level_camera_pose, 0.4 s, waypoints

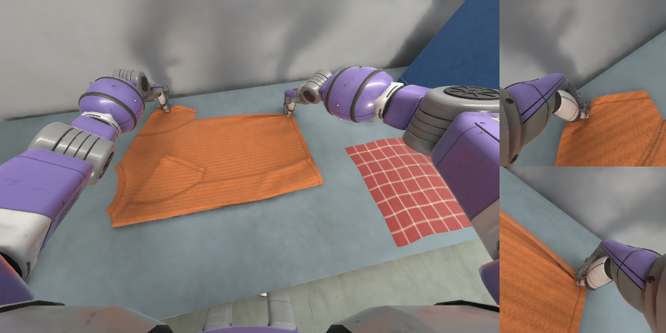R 156 507 521, -1 100 0, -20 0 98, 0, tips 14 38 125, 22 51 126, 4 49 125, -12 47 122. L -349 507 548, 0 100 0, 20 0 -98, 0, tips 14 -40 125, 22 -51 126, 3 -49 126, -12 -47 122. Base. Head 0 62. Camera 1323, 0 88 47, 100 0 0
R539627380499600500480500598000t500500500i500500500m500500500r500500500 L413627387500600500520500402000t500500500i500500500m500500500r500500500 B500500500 E500500

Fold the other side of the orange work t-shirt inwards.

R539626380500600500480500598000t508545473i496472484m502486492r500501500 L413624386500600500520500402000t508454472i496526486m502516491r500499500
